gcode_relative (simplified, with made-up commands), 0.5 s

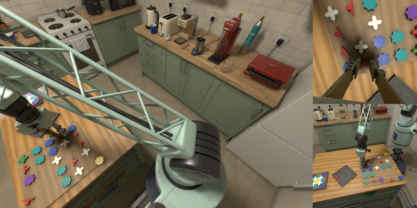R 700 415 39, 0 0 -100, 38 92 0, 36. Base. Camera 34 161 821, 43 -40 -81, -68 -73 0

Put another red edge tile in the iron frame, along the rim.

G91 G1 X0.2 Y0.1 Z0.3 A0.0 B0.0 C0.0 S16.0
